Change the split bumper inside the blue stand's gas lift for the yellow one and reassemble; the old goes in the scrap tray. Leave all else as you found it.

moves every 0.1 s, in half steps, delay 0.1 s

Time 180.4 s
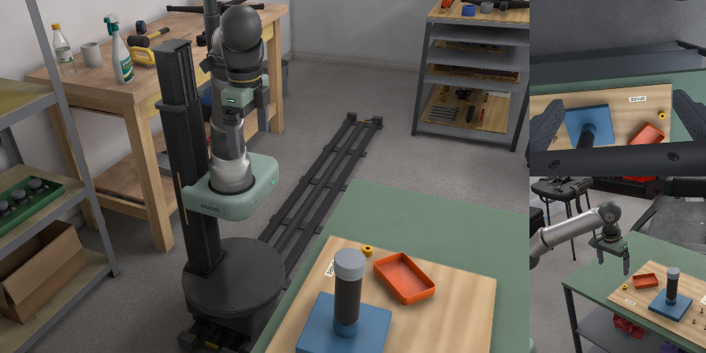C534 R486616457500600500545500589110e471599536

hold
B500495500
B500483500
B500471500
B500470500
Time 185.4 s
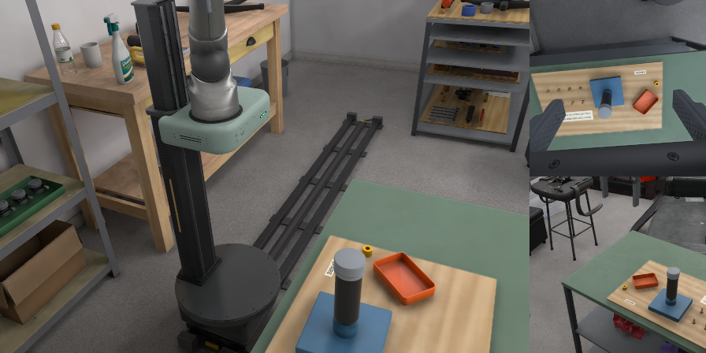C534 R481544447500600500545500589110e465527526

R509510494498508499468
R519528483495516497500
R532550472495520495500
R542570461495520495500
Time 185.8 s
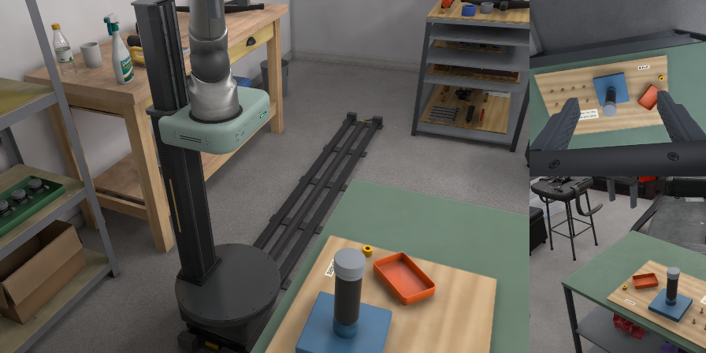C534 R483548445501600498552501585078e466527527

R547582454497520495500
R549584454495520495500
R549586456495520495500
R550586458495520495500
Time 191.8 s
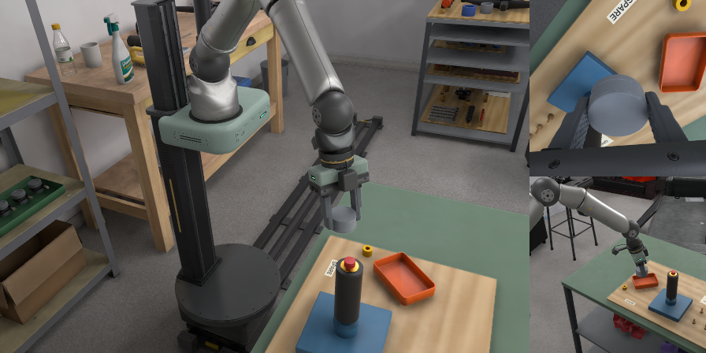C534 R532655437509598480592500540055e494545515

R503584555
R502590545
R502596534
R502596524
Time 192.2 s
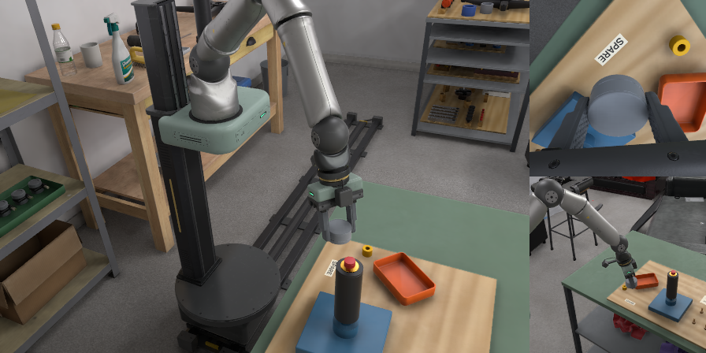C534 R532674449509598480592500540055e499548515

R500592516
R500576510
R499556504
R500534500
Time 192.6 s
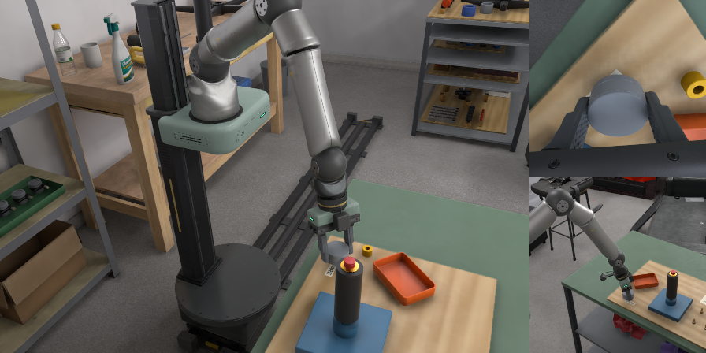C534 R532693452509598480592500540055e504559509

R500520500
R500514500
R500512500
R500508500
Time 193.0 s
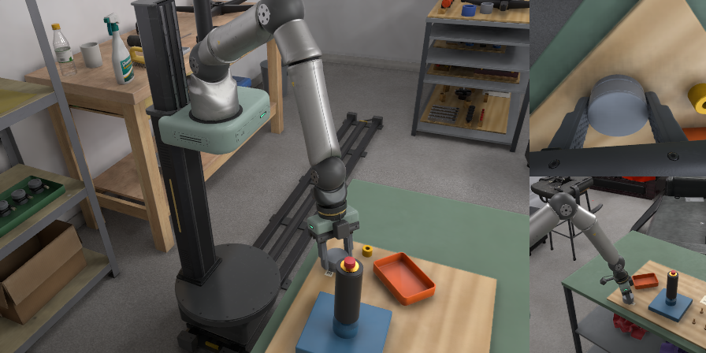C534 R532697452509598480592500540055e505563506

hold
hold
R500504500
R498500500500500500518
hold
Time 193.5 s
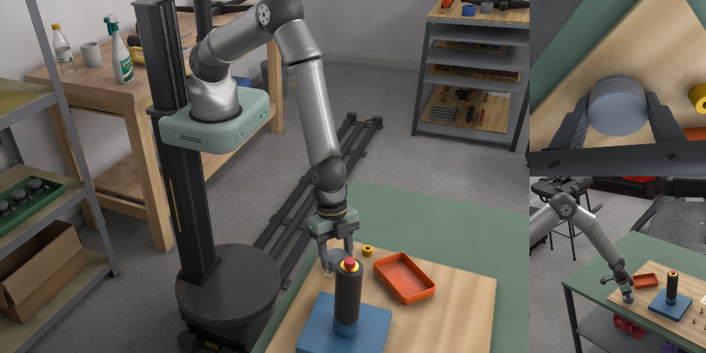C534 R532697452509598480592500540055e505563506

hold
hold
R500494500
R500468500
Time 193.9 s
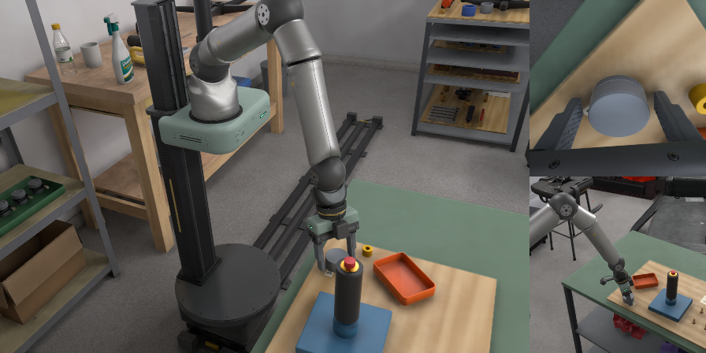C534 R532697452509598480592500540073e505563506

R502440500
R501416496
R500402490
R499396478
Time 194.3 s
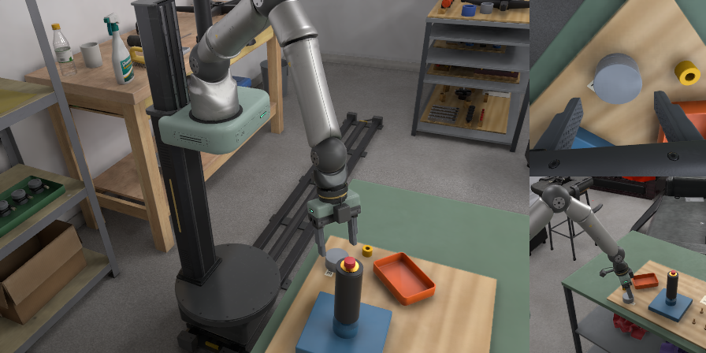C534 R532680451509598480592500540073e501552513

R498396466500500500462
R496402449
R496408437
R497420425
